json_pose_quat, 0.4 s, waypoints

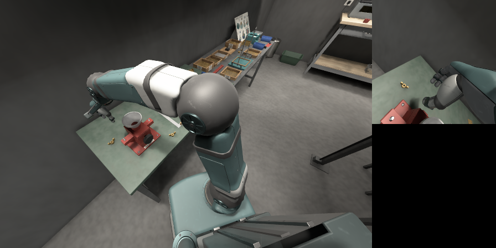R 468 409 207, 0 -1 -100, 71 70 -1, 40, tips 15 20 125, 21 75 126, 4 75 125. Base. Camera 12 154 648, 59 -15 -79, -25 -97 0
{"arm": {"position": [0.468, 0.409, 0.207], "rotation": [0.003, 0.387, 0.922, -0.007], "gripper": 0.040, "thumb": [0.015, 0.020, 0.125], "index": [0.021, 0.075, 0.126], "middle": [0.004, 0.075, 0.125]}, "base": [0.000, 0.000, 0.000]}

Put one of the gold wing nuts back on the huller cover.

{"arm": {"position": [0.466, 0.464, 0.128], "rotation": [0.000, 0.361, 0.932, -0.002], "gripper": 0.016, "thumb": [0.016, 0.028, 0.123], "index": [0.021, 0.064, 0.124], "middle": [0.004, 0.068, 0.125]}}
